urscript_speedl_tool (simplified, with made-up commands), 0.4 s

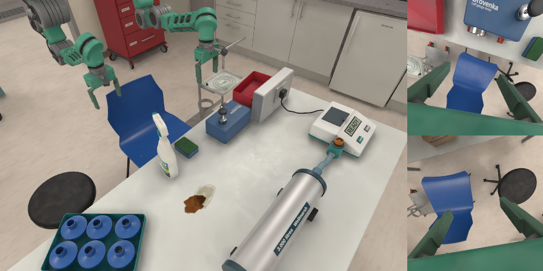R -435 673 914, 0 100 0, -64 0 -77, 104. L -3 640 1034, 0 100 0, -64 0 -77, 104. Base. Camera 1710, -2 70 71, 100 3 0

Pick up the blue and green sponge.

right: speedl(in_tool([0.000, 0.000, 0.000, 0.00, 0.00, 0.00]), a=5)
right: rq_move(0)
left: speedl(in_tool([0.000, 0.000, 0.000, 0.00, 0.00, 0.00]), a=5)
left: rq_move(0)
set_base([0.088, 0.055, 0.412])
